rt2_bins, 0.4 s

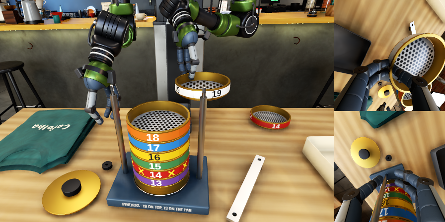R 527 -162 186, 7 -2 -100, -95 29 -7, 24, tips 0 -22 145, 12 19 146, -12 19 146. L 374 67 256, 26 13 -96, 84 45 29, 0, tips 0 8 145, 12 -6 146, -12 -6 146. Base. Camera 1022 82 485, -87 -12 -48, -12 99 -3

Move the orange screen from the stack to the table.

0 109 197 178 125 111 162 217 128 126 131 128 132 130 128 133 130 111 169 44 128 129 137 255 128 128 128 128 128 128 128 128 128 128 128 128
